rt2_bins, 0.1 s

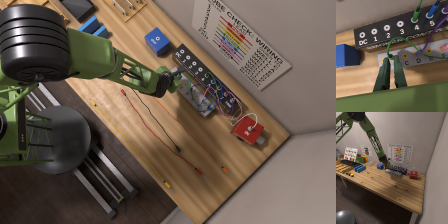R 891 118 102, 46 33 -82, 58 -81 0, 11. Camera 826 -223 1188, -1 17 -99, 99 -14 -3

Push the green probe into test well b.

0 128 128 127 128 128 128 255
